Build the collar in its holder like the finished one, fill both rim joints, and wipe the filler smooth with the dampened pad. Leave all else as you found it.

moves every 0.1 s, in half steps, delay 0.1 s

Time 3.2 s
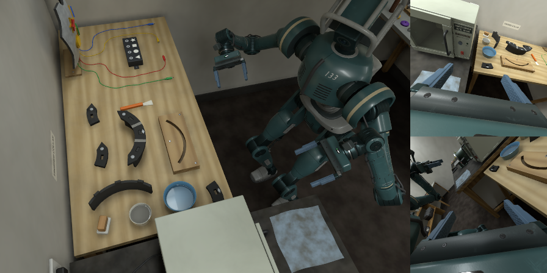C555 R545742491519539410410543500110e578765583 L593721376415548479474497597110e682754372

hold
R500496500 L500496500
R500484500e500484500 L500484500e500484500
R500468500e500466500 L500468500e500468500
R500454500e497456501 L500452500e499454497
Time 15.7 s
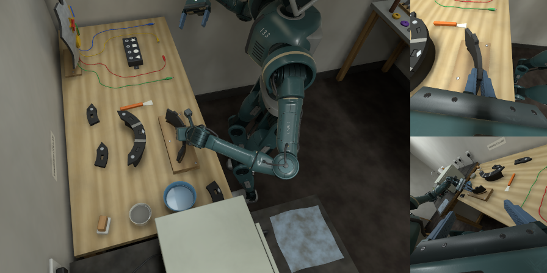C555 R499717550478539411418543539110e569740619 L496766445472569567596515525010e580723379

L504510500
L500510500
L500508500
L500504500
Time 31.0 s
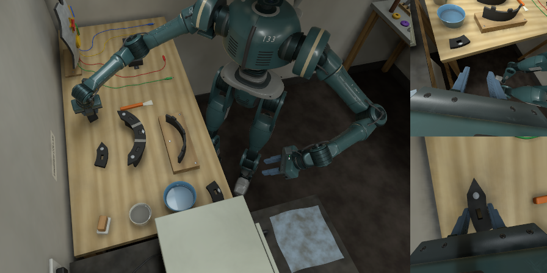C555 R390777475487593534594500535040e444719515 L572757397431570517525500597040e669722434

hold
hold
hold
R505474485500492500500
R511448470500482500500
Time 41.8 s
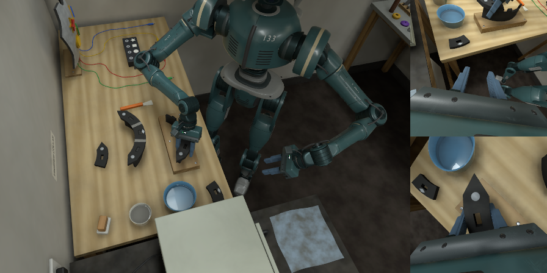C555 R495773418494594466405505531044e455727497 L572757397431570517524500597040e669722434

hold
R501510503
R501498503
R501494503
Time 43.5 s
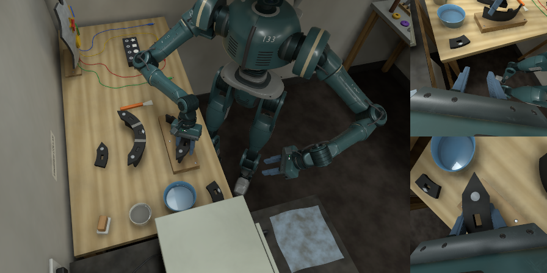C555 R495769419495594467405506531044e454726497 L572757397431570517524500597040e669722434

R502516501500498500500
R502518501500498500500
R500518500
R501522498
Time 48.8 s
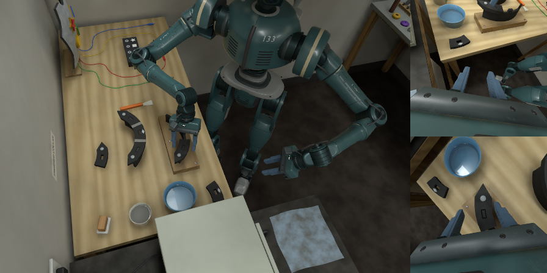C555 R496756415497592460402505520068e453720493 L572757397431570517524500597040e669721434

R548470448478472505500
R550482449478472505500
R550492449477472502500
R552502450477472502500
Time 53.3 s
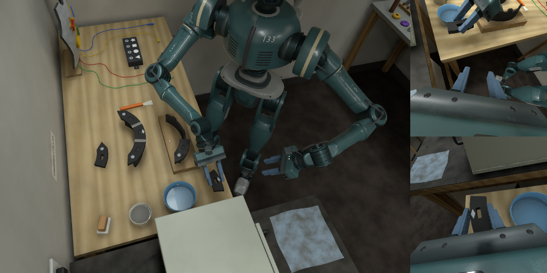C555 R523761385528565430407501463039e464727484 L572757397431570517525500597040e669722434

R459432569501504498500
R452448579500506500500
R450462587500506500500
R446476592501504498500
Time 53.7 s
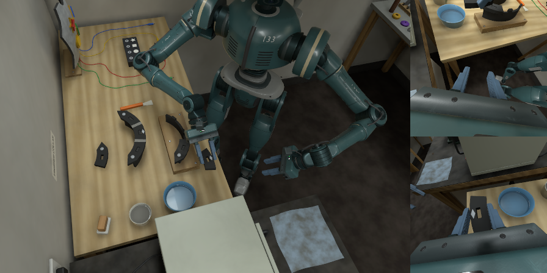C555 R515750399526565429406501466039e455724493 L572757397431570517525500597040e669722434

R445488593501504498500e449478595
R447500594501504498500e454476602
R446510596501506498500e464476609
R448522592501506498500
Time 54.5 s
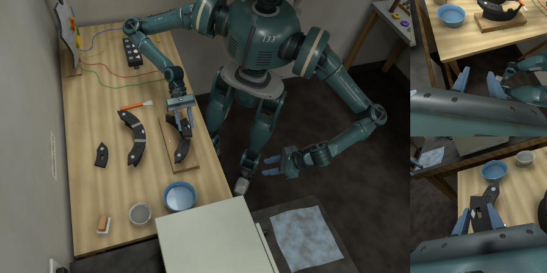C555 R495755436523565427404502472039e440715535 L572757397431570517525500597040e669722434

R491540518
R496524507
hold
hold
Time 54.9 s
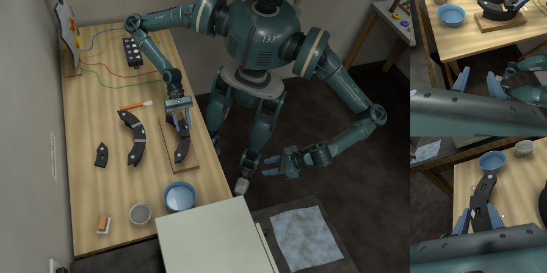C555 R493762440522565427404502473039e441715542 L572757397431570517524500597040e669722434

hold
R500506500500502500490
R501512498501502503500
R501516498
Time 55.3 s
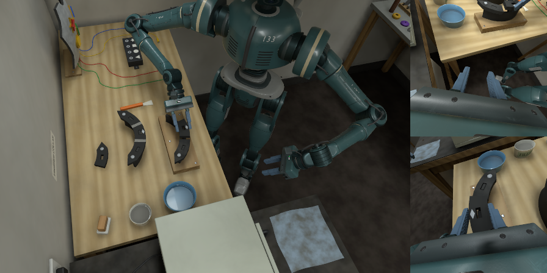C555 R493762440521565427404502473042e441715542 L572757397431570517525500597040e669722434

R500518500
R502522501
R502528501e503508495
R502526496
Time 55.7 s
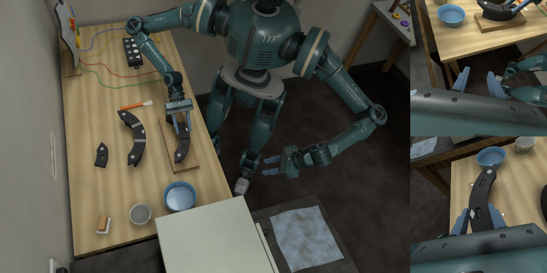C555 R493766440521565427404501473043e442717542 L572757397431570517525500597040e669722434

R501528498504500500500
R501530498
hold
hold
hold
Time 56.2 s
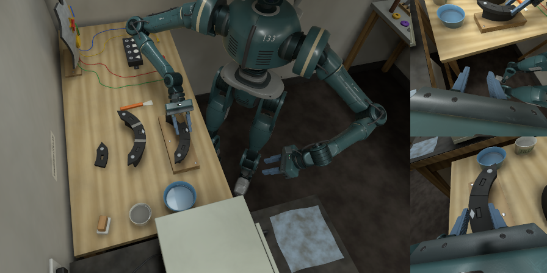C555 R493767440521565426404500473044e442717541 L572757398431570517525501597040e669722434

R500512500504502500500
R500498500503502499500
R500494500
hold
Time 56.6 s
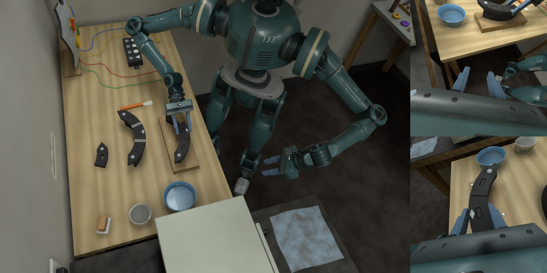C555 R493767440520565427404501473044e442717541 L572757397431570517524500597040e669722434

hold
hold
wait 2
R500498500500500500521
R500500500
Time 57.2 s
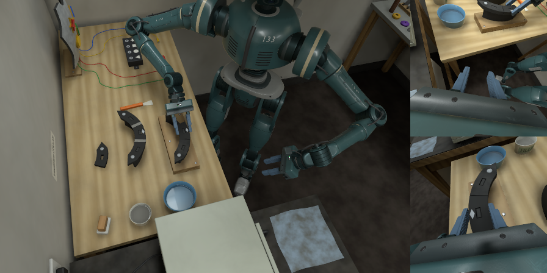C555 R493767440521565427404501473044e442717541 L572757397431570517525500597040e669722434

hold
hold
hold
hold
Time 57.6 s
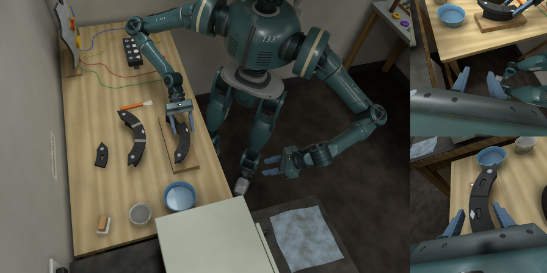C555 R493767440521565427404501473065e442717541 L572757397431570517524500597040e669722434

R500502500
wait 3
R494470499
R482440496500502500504
R453432488500504500500
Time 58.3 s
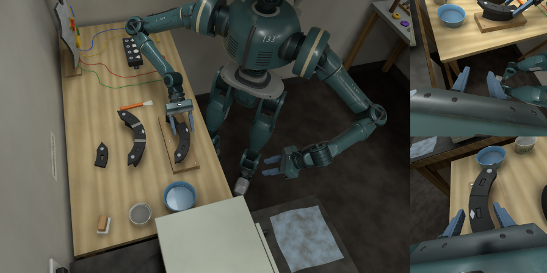C555 R493765440520565427404501474065e441716541 L572757397431570517524500597040e669722434

R422444482502506501500
R401458474502508501500
R393472472499510502500
R392484471499510502500
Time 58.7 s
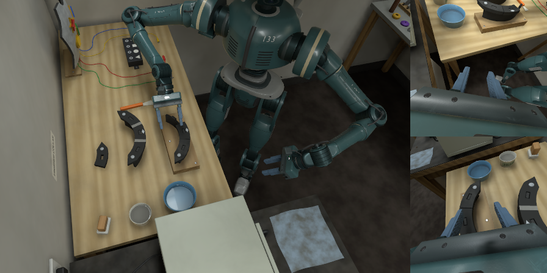C555 R475751435517566426402501479069e439705545 L572757397431570517524500597040e669722434

R387492471500510500500
R387500471500510500500
R389508472501510503500
R390514470501510503500
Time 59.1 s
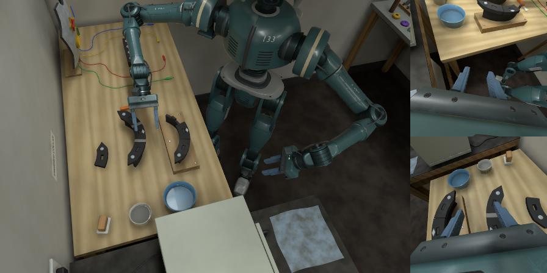C555 R455749430512565425401501485069e438703544 L572757397431570517524500597040e669722434

R392522471500510500500
R393532472500510500500e499512466
R399542475501508503500
R402554476501508503500
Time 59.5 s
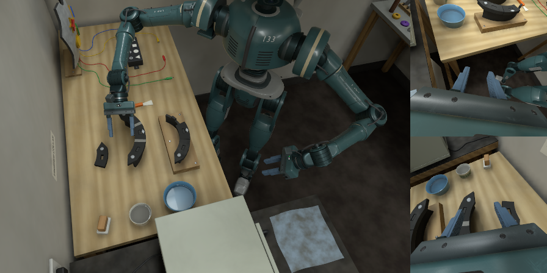C555 R432754425507565425400501492069e438705539 L572757397431570517524500597040e669721434

R414568480502508501500
R433580482499508502500
R454586489
R474572494
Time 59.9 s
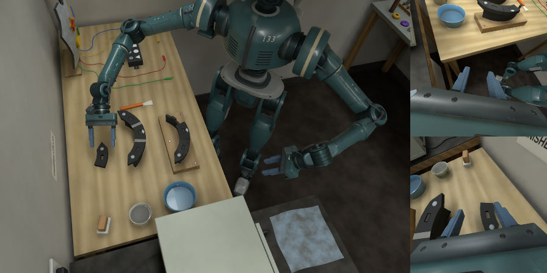C555 R413767420503565424400500497069e440713529 L572757397431570517524500597040e669721434

R487552498502502501500
R496528500
hold
hold
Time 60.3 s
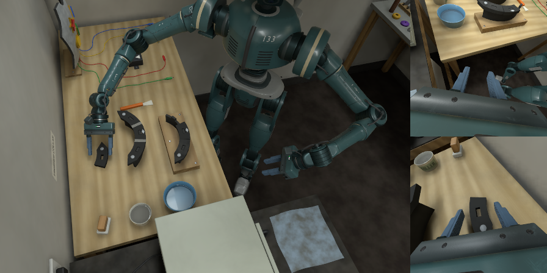C555 R410778419501566425400500498069e443720523 L572757397431570517524500597040e669721434

hold
R504508496498500499494
R507518490496500498491
R507524490496500498500
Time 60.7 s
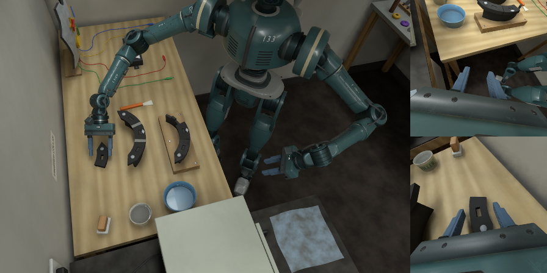C555 R410779419502565424400500498060e443720523 L572757397431570517524500597040e669721434

R502520492
R500512496
hold
hold
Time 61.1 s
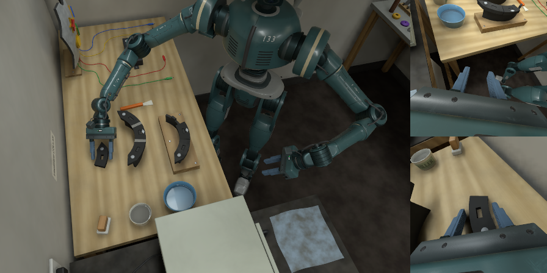C555 R411783417502564423400501498059e445723521 L572757397431570517524500597040e669721434

R500502500500500500479
hold
hold
hold
R501498498
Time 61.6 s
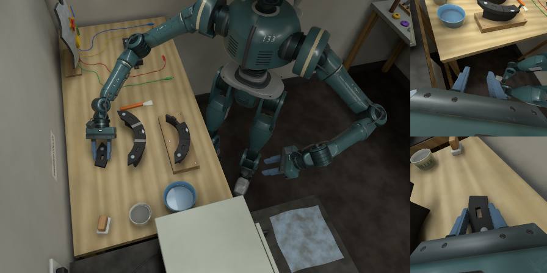C555 R411783417502564423400500498044e445723521 L572757397431570517525500597040e669721434

R501484498
R500468500500500500496
R499462502
R500470500
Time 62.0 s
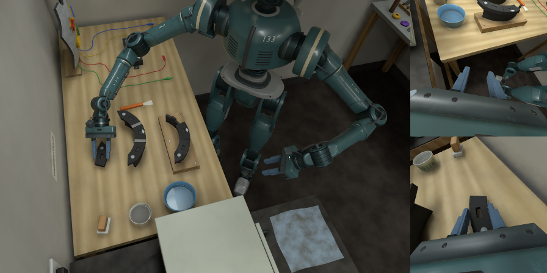C555 R411780417502564423400501498041e444721522 L572757397431570517524500597040e669721434

R498482499
R500494500500498500500
hold
hold
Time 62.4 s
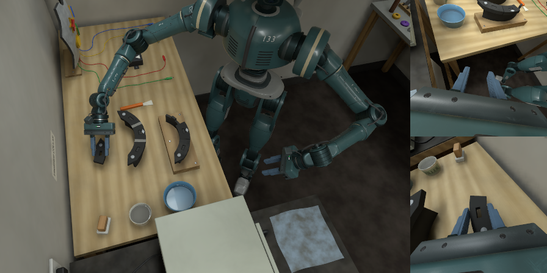C555 R411775417502564423400500497040e442719523 L572757397431570517524500597040e669721434

hold
hold
R505470503
R513438506500496500500
R528414516500490500500
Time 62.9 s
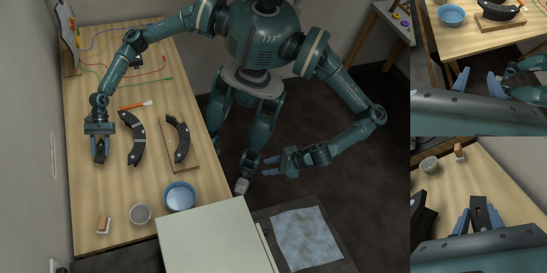C555 R411774417502564423400501497039e442718524 L572757397431570517524500597040e669721434

R545414527500486500500
R561422535500480500500
R574434543498476499500
R585450549498474499500
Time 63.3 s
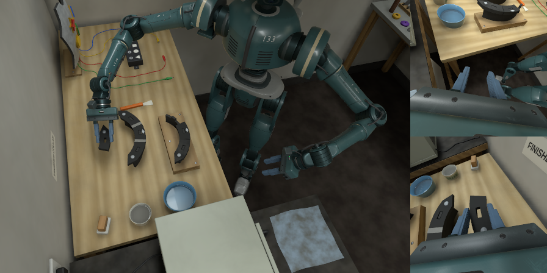C555 R420756422510564424401500488039e438709534 L572757397431570517525500597040e669721434

R592462552500470500500
R596472554501468498500
R598480555499468497500
R599490558498468499500
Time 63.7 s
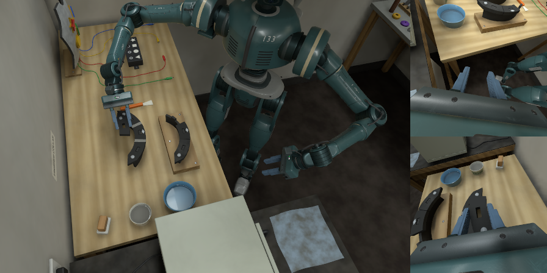C555 R439747433525564427405500468039e438702546 L572757397431570517525500597040e669721434

R599496558498468499500
R599504558500468500500
R597512557501468498500
R592522557499470497500
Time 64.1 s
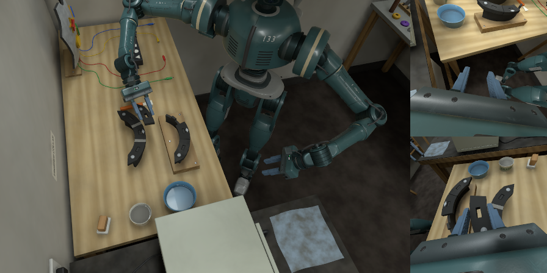C555 R463746446542564436417499445039e440697556 L572757397431570517525500597040e669721434

R585530553498472499500
R572540544500476500500
R557546533501482498500
R537544520501488498500
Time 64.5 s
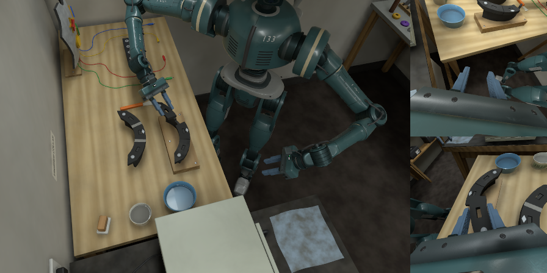C555 R480754457554563445429500430039e441697558 L572757397431570517525500597040e669721434

R521536512500492500500
R508522506
hold
hold
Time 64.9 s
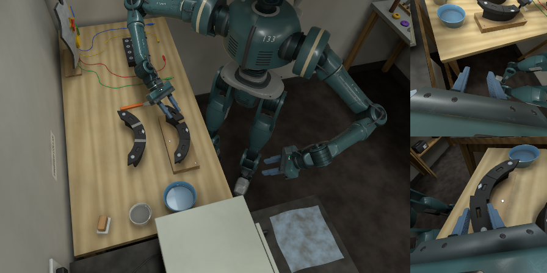C555 R484760459557563447432500427039e441699557 L572757397431570517524500597040e669721434

hold
hold
hold
R500506496499500502490
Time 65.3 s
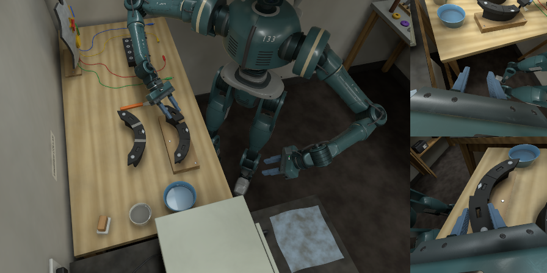C555 R483760459557563447432500427042e441699557 L572757397431570517524500597040e669721434

R499512493
R500516496501500503500
R499518497
R501522498
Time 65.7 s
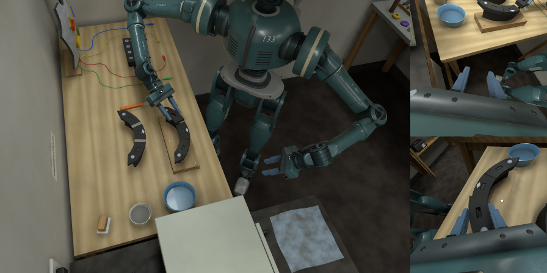C555 R483762458556564447432499427043e441701556 L572757397431570517524500597040e669721434

R502526501
R503528499502500501500e497506487
R501526498e497506487
R501528498
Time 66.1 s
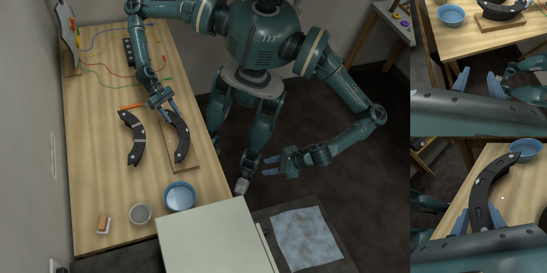C555 R483766458556564447432499427044e440702554 L572757397431570517525500597040e669721434

hold
R504528497503500504500
hold
hold
